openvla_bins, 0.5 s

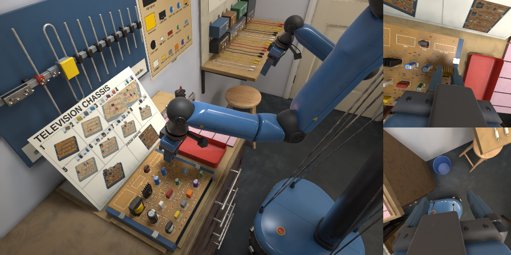R 371 -288 1132, -18 57 80, 64 -55 53, 94. L -71 94 800, -19 62 76, 47 -62 62, 25. Base. Camera 707, -4 -72 -69

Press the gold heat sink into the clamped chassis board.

128 128 128 128 128 128 255 127 136 127 128 128 128 0 128 128 128
